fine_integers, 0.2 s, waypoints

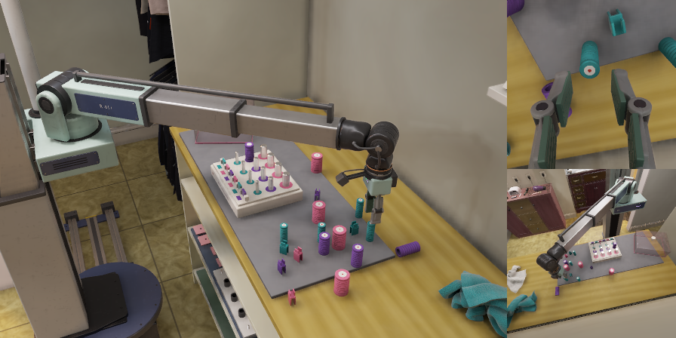R 733 -680 963, 0 0 -100, 25 97 0, 36. Base. Camera 71 -1564 1854, 29 77 -57, 93 -37 -3
73313,-67976,96313,3960,31154,54,3609,0,0,0

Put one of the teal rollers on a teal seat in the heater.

73297,-68021,95363,3952,31152,45,3609,-1,-15,0
